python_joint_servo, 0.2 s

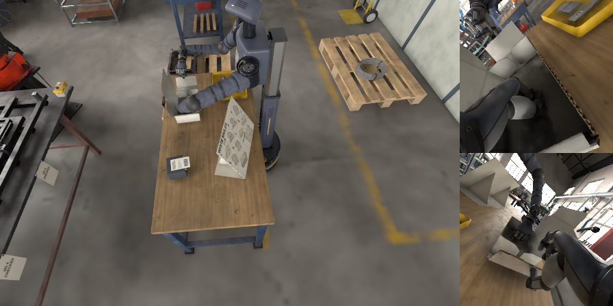R joints 23 34 -13 80 104 -83 -79, 507 -193 112, 5 53 -85, 7 85 53, 24, tips 17 19 106, 17 74 108, 6 44 75, -10 40 66, -21 39 60. L joints 84 25 -131 84 -37 19 106, 481 51 -8, 0 -2 -100, -5 100 -2, 0, tips 34 -65 100, 20 -42 63, 5 -40 64, -10 -37 59, -22 -38 54. Torso joints 742. Base. Camera 185 1219 1280, 2 -53 -85, -100 6 -6
right.servo_j([0.408, 0.586, -0.234, 1.398, 1.811, -1.447, -1.380])
right.gripper.move(0.024)
right.move_thumb(0.017, 0.019, 0.106)
right.move_index(0.017, 0.074, 0.108)
right.move_middle(0.006, 0.044, 0.075)
right.move_ring(-0.010, 0.040, 0.066)
right.move_little(-0.021, 0.039, 0.060)
left.servo_j([1.464, 0.435, -2.282, 1.472, -0.638, 0.329, 1.850])
left.gripper.move(0.000)
left.move_thumb(0.034, -0.065, 0.100)
left.move_index(0.020, -0.042, 0.063)
left.move_middle(0.005, -0.040, 0.064)
left.move_ring(-0.010, -0.037, 0.059)
left.move_little(-0.022, -0.038, 0.054)
torso.move(0.742)
base.move(0.000, 0.000, 0.000)

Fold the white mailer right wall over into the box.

right.servo_j([0.415, 0.550, -0.257, 1.454, 1.832, -1.396, -1.318])
right.move_thumb(0.016, 0.020, 0.106)
right.move_index(0.017, 0.075, 0.108)
right.move_middle(0.006, 0.043, 0.075)
left.servo_j([1.451, 0.408, -2.307, 1.448, -0.646, 0.311, 1.861])
left.move_thumb(0.034, -0.051, 0.113)
left.move_little(-0.021, -0.037, 0.055)
torso.move(0.741)
